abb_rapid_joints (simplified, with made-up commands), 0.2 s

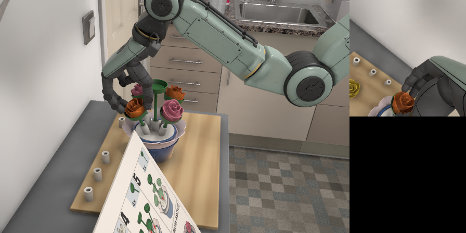R joints -19 33 90 -11 -100 4, 680 181 185, -20 -16 -97, 97 12 -22, 43, tips 20 23 149, 31 85 150, 8 84 150, -13 50 71. Torso joints 788. Camera 359 838 603, 27 -81 -52, -94 -34 5
MoveAbsJ [-19.1,33.0,90.1,-11.0,-99.8,4.4], v10, fine, tool0;
g_MoveTo 42.7;
Set_thumb [19.8,22.5,148.6];
Set_index [31.1,84.6,149.9];
Set_middle [7.9,84.0,149.5];
Set_ring [-13.2,50.0,70.8];
Set_torso [787.8];

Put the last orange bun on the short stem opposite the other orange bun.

MoveAbsJ [-19.0,33.0,90.1,-10.9,-99.8,4.4], v10, fine, tool0;
g_MoveTo 45.8;
Set_thumb [19.9,20.5,148.6];
Set_index [31.1,87.2,149.9];
Set_middle [7.9,87.0,149.5];
Set_ring [-13.2,50.1,70.7];
